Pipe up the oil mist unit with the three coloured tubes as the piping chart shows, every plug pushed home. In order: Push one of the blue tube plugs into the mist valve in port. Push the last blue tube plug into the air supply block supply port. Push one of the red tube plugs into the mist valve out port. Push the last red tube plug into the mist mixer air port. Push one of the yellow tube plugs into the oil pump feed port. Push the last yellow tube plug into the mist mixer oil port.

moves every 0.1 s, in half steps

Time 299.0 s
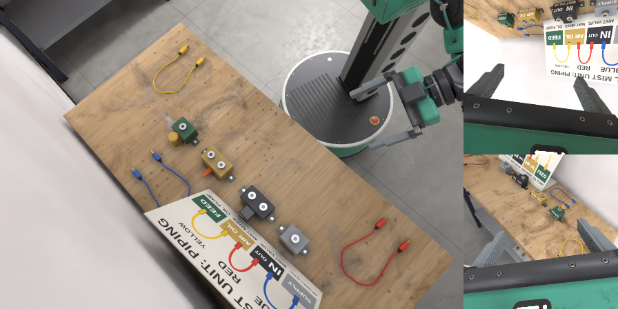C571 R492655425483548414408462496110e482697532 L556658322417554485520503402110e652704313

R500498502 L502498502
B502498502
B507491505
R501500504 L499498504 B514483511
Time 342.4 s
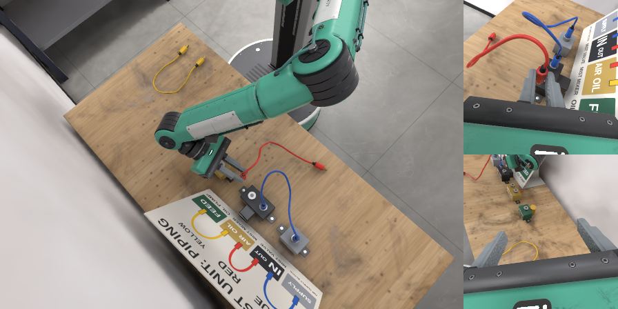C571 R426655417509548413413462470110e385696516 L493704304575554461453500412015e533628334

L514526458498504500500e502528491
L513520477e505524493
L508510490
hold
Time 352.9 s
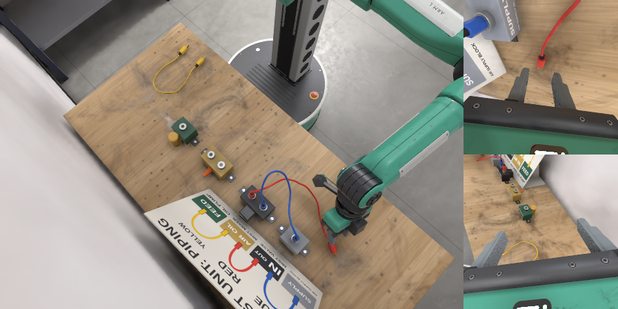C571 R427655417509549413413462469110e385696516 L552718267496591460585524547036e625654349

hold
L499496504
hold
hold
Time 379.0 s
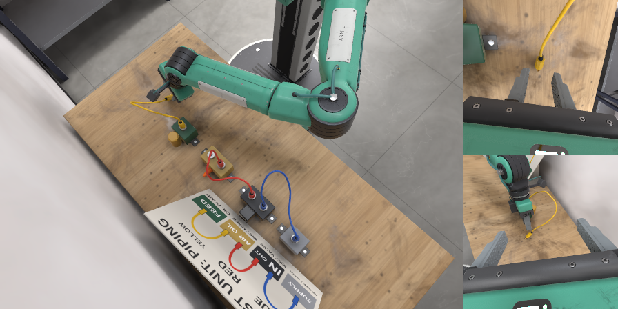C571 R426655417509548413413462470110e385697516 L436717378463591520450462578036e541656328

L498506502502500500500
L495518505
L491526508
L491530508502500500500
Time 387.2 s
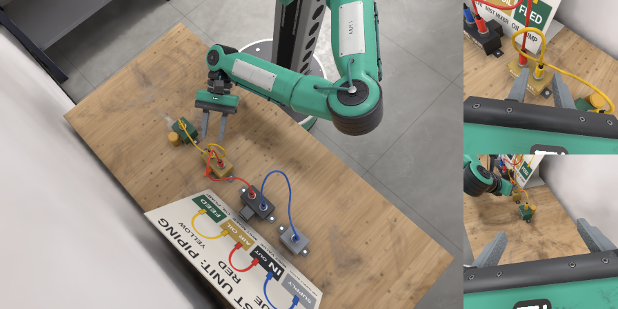C571 R426655417509548413413462469110e385697516 L470707335480555419403500524036e552647327

L512420538512520498500
L508418529515524495500
L506420517517526492500
L504422511517528492500
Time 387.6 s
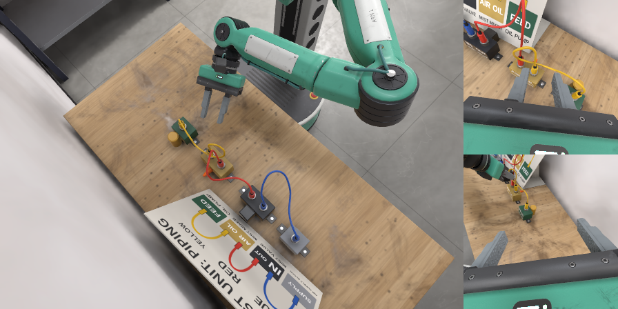C571 R426655417509548413413462469110e385697516 L472690342469564430408500540036e564637328

L501422506516528490500e566464511
L500422502516526490500e556466513
L500426500516526490500e550476512
L502430500516528488500e539482512
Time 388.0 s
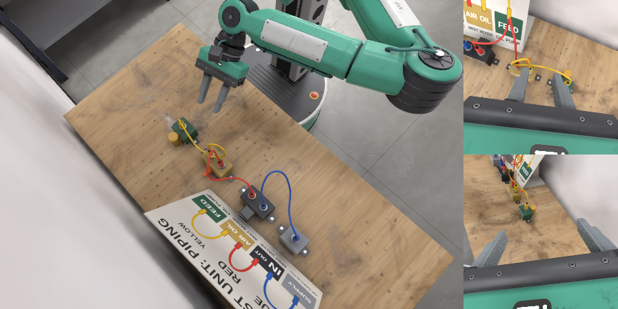C571 R426655417509548413413462470110e385697516 L472673342461574446419499559036e577630331

L502436498514528487500e527482511
L499442496514528487500
L500452498512524487500
L500462500510520490500
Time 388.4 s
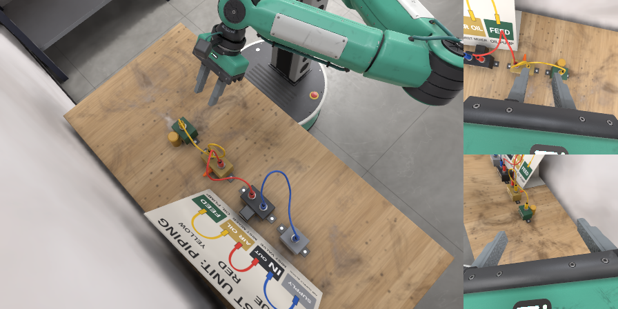C571 R426655417509548413413462470110e385697516 L472662341459582461431500573036e582627332

L500472500507516492500
L500480500505512493500
L502486500503506495500
hold
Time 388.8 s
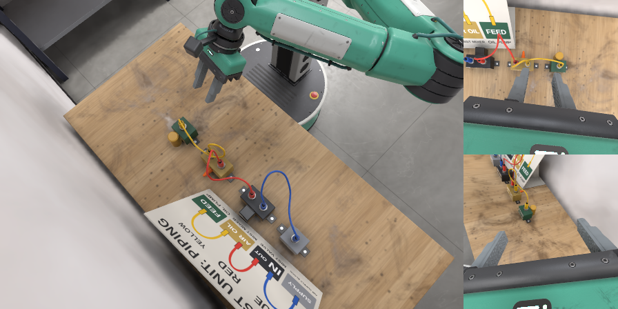C571 R426655417509549413413462469110e385697516 L472656341460587470440499580036e582626333

hold
hold
hold
hold
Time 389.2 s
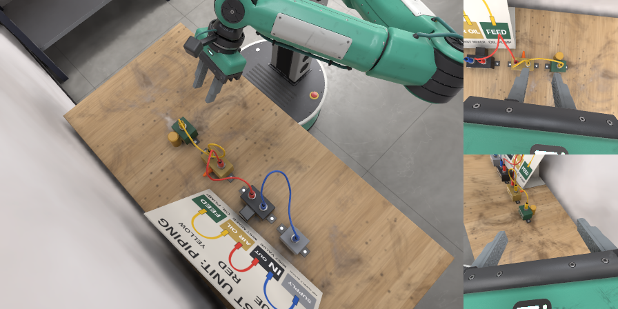C571 R426655417509548413413462469110e385697516 L472656341460587470440499580036e582626333

hold
L501498504
hold
hold
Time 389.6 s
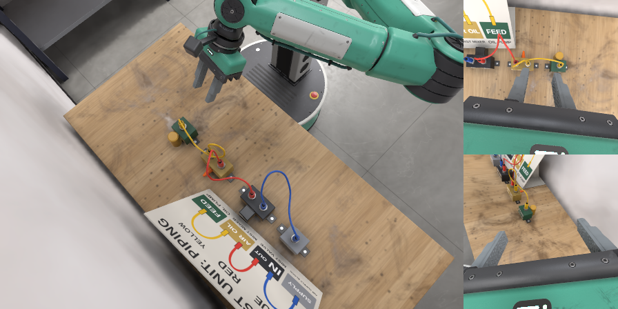C571 R426655417509549413413462470110e385697516 L472656341460587470440499580036e582626333

done
